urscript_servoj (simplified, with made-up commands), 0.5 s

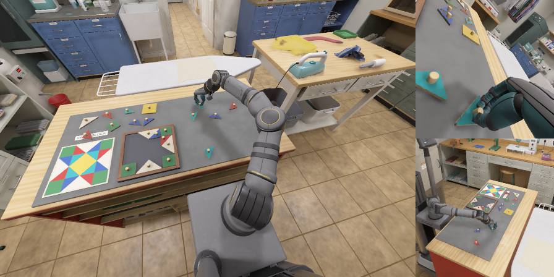R joints 42 68 75 66 -45 52 -32, 637 26 33, 2 2 -100, 71 70 3, 8, tips 13 29 105, 18 50 106, 4 48 106. Torso joints 493. Base. Head -14 54. Camera 11 140 575, 56 -14 -81, -25 -97 0
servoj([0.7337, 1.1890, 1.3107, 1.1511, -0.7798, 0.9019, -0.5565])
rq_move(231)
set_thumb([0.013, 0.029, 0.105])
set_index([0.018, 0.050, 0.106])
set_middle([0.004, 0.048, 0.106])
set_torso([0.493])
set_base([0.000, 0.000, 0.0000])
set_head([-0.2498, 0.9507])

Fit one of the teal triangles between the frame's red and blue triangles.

servoj([0.7315, 1.1493, 1.3281, 1.1424, -0.7610, 0.9368, -0.5416])
rq_move(237)
set_thumb([0.013, 0.030, 0.104])
set_index([0.018, 0.050, 0.105])
set_middle([0.004, 0.047, 0.105])
